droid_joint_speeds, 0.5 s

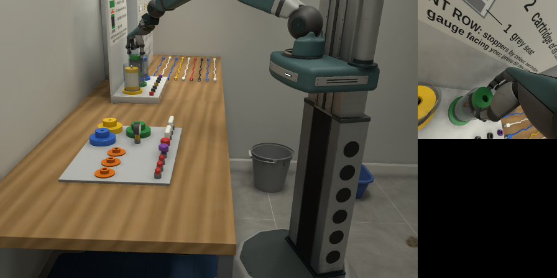R joints 51 63 52 28 0, 558 -588 165, -1 0 -100, 64 -77 0, 32, tips 16 14 124, 15 78 125, 6 45 63. Torso joints 727. Base. Camera 757 1298 518, -26 -89 -37, -96 27 3

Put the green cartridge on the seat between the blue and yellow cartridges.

[0.00, 0.00, 0.00, 0.00, 0.00, 0.56, 0.000, -0.024, 0.000, 0.000, 0.025, 0.000, 0.000, -0.004, 0.014, 0.000, 0.000, 0.000, 0.000]
